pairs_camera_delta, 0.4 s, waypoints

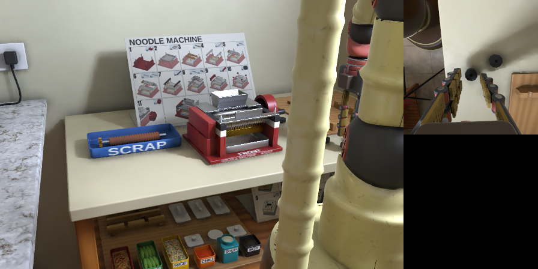R 403 -7 1017, -1 93 38, -36 -35 86, 36. Camera 432, 0 -92 -38

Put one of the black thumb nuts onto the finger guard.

position x=+0 y=+22 z=+11
